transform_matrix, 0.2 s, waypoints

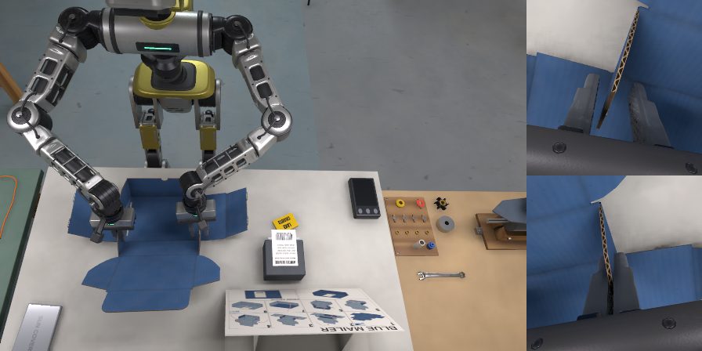R 556 -120 62, 21 -1 -98, 1 -100 1, 2. L 537 113 53, 30 5 -95, 8 -100 -3, 30. Base. Camera 937 195 1176, -47 10 -88, 4 100 9
right matrix: 0.977 0.007 0.214 0.556 0.008 -1.000 -0.005 -0.120 0.214 0.007 -0.977 0.062; gripper: 0.002
left matrix: 0.950 0.078 0.302 0.537 0.066 -0.997 0.050 0.113 0.305 -0.027 -0.952 0.053; gripper: 0.030
base: 0.000 0.000 0.000

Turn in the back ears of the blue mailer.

right matrix: 0.931 0.014 0.364 0.546 0.017 -1.000 -0.004 -0.120 0.364 0.009 -0.931 0.062; gripper: 0.000
left matrix: 0.984 0.123 0.129 0.521 0.115 -0.991 0.071 0.109 0.136 -0.055 -0.989 0.049
